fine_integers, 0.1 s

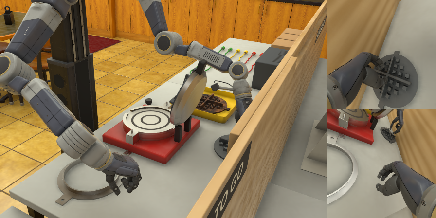R 422 -399 870, 0 0 -100, 50 87 0, 16, tips 15 31 124, 24 62 125, 6 62 125, -10 40 66, -22 39 60. L 629 50 859, 0 0 -100, -70 72 0, 30, tips 15 -24 124, 24 -69 126, 6 -69 126, -10 -40 67, -21 -39 60. Base. Camera 833 -947 1484, -41 78 -47, 88 48 3
42210,-39883,86996,8147,30340,10,1621,1472,3110,12403,2383,6238,12487,617,6225,12536,-1016,3981,6633,-2163,3859,5980,62897,4980,85916,-11781,29066,25,3004,1512,-2422,12430,2359,-6907,12575,644,-6945,12566,-974,-4002,6662,-2138,-3890,6012,0,0,0

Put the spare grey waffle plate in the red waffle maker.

42202,-39873,87006,8149,30339,2,1602,1474,3069,12409,2399,6238,12494,615,6232,12534,-1022,3977,6625,-2136,3857,5989,62810,4972,85130,-11781,29068,26,3054,1469,-2381,12452,2359,-6899,12576,641,-7014,12568,-978,-4001,6671,-2119,-3892,6022,-8,-2,1
